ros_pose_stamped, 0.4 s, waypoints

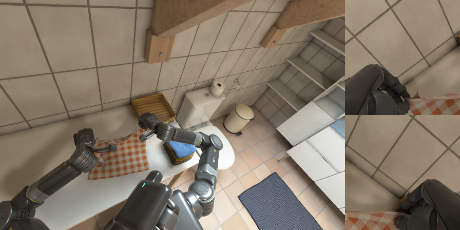R 492 -188 207, 32 6 -95, 94 7 32, 0, tips 15 41 124, 21 54 126, 4 48 125, -13 47 122, -27 49 110. L 493 69 216, 31 -11 -94, -94 11 -32, 0, tips 14 -42 123, 21 -55 126, 4 -51 124, -13 -49 122, -27 -50 109. Base. Camera 33 90 994, 45 -47 -76, -48 -84 23
right_pose: {position: {x: 0.4921, y: -0.1877, z: 0.2071}, orientation: {x: 0.670, y: 0.724, z: 0.132, w: 0.100}}
right_gripper: {position: 0.0000}
right_thumb: {thumb_x: 0.0151, thumb_y: 0.0406, thumb_z: 0.1240}
right_index: {index_x: 0.0206, index_y: 0.0538, index_z: 0.1262}
right_middle: {middle_x: 0.0042, middle_y: 0.0484, middle_z: 0.1248}
right_ring: {ring_x: -0.0126, ring_y: 0.0468, ring_z: 0.1219}
right_little: {little_x: -0.0273, little_y: 0.0493, little_z: 0.1095}
left_pose: {position: {x: 0.4932, y: 0.0687, z: 0.2155}, orientation: {x: -0.652, y: 0.739, z: -0.146, w: 0.083}}
left_gripper: {position: 0.0000}
left_thumb: {thumb_x: 0.0138, thumb_y: -0.0422, thumb_z: 0.1232}
left_index: {index_x: 0.0209, index_y: -0.0555, index_z: 0.1256}
left_middle: {middle_x: 0.0038, middle_y: -0.0515, middle_z: 0.1244}
left_ring: {ring_x: -0.0128, ring_y: -0.0487, ring_z: 0.1218}
left_little: {little_x: -0.0273, little_y: -0.0504, little_z: 0.1094}
base: {forward: 0.0000, left: 0.0000, turn_left: 0.000}

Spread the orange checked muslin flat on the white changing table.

right_pose: {position: {x: 0.5224, y: -0.1794, z: 0.1899}, orientation: {x: 0.667, y: 0.727, z: 0.126, w: 0.102}}
right_thumb: {thumb_x: 0.0163, thumb_y: 0.0533, thumb_z: 0.1192}
right_index: {index_x: 0.0203, index_y: 0.0453, index_z: 0.1228}
right_middle: {middle_x: 0.0045, middle_y: 0.0453, middle_z: 0.1237}
right_ring: {ring_x: -0.0127, ring_y: 0.0475, ring_z: 0.1220}
right_little: {little_x: -0.0272, little_y: 0.0493, little_z: 0.1095}
left_pose: {position: {x: 0.5245, y: 0.0775, z: 0.1932}, orientation: {x: -0.634, y: 0.756, z: -0.134, w: 0.085}}
left_gripper: {position: 0.0004}
left_thumb: {thumb_x: 0.0152, thumb_y: -0.0456, thumb_z: 0.1222}
left_index: {index_x: 0.0208, index_y: -0.0509, index_z: 0.1238}
left_middle: {middle_x: 0.0040, middle_y: -0.0508, middle_z: 0.1237}
left_little: {little_x: -0.0272, little_y: -0.0504, little_z: 0.1094}
base: {forward: 0.0001, left: 0.0000, turn_left: 0.000}
